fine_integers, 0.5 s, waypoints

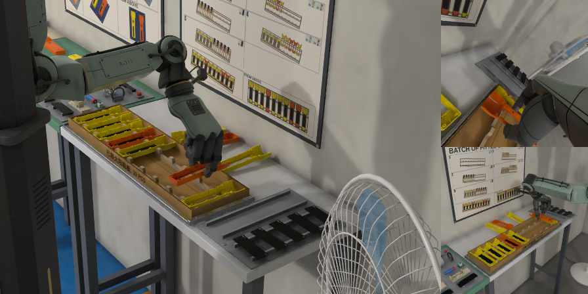R 299 -263 67, -8 4 -100, -48 -88 1, 16, tips 20 31 148, 20 79 150, 8 54 76, -14 52 68. Base. Camera -1048 -806 870, 83 31 -46, 36 -93 2
29894,-26282,6714,-30263,7784,1375,1618,2009,3140,14823,2044,7927,14972,839,5410,7591,-1352,5205,6778,0,0,0

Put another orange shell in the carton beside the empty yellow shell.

29662,-26034,5423,-29911,8451,1547,78,2134,4294,14547,2210,6777,14679,840,5370,7613,-1350,5213,6780,-6,1,-3
